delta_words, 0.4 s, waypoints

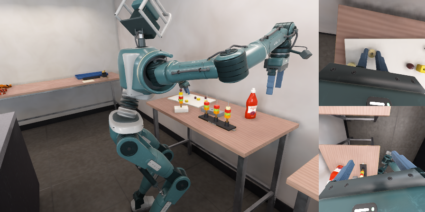R 445 211 723, 0 100 0, -69 0 -72, 110. L 233 484 1652, 38 91 19, 45 0 -89, 22. Base. Camera 518, -2 34 94, 100 6 0

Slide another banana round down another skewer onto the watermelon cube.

L right 13 up 55 near 129 ccw 1 close 1 B500500500
